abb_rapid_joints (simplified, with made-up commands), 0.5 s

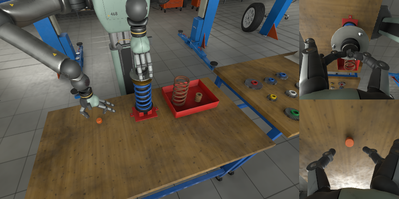R joints 88 50 -122 110 -58 -13 56, 430 -281 75, 0 0 -100, -1 100 0, 71, tips 0 -46 145, 23 103 129, 0 43 147, -23 102 129. L joints 141 -2 -135 112 -31 33 -161, 448 -1 336, 0 1 -100, -100 2 0, 13, tips 0 19 129, 23 -89 140, 0 -12 131, -23 -77 145. Torso joints 770. Base. Camera 990 -126 686, -67 20 -72, 30 95 -2
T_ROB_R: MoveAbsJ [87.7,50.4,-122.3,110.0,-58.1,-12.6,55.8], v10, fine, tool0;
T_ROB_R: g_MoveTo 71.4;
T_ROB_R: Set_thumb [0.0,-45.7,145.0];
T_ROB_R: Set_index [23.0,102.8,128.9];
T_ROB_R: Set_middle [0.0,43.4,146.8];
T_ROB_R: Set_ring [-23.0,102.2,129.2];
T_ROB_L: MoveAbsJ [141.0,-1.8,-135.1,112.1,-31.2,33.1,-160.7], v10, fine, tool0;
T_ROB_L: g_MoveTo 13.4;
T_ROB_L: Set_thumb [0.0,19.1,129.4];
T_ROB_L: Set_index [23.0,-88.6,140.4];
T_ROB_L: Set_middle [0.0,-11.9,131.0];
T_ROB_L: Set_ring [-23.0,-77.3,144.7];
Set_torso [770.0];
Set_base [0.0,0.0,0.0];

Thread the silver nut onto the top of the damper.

T_ROB_R: MoveAbsJ [87.7,50.4,-122.3,110.0,-58.1,-12.6,55.7], v10, fine, tool0;
T_ROB_R: g_MoveTo 71.1;
T_ROB_R: Set_thumb [0.0,-44.8,145.0];
T_ROB_R: Set_index [23.0,102.5,128.8];
T_ROB_R: Set_middle [0.0,44.3,147.0];
T_ROB_R: Set_ring [-23.0,102.2,129.1];
T_ROB_L: MoveAbsJ [137.6,1.5,-130.6,111.8,-38.3,31.9,-130.4], v40, fine, tool0;
T_ROB_L: g_MoveTo 18.1;
T_ROB_L: Set_thumb [0.0,22.4,129.6];
T_ROB_L: Set_index [23.0,-89.1,140.2];
T_ROB_L: Set_middle [0.0,-14.8,130.8];
T_ROB_L: Set_ring [-23.0,-78.9,144.2];
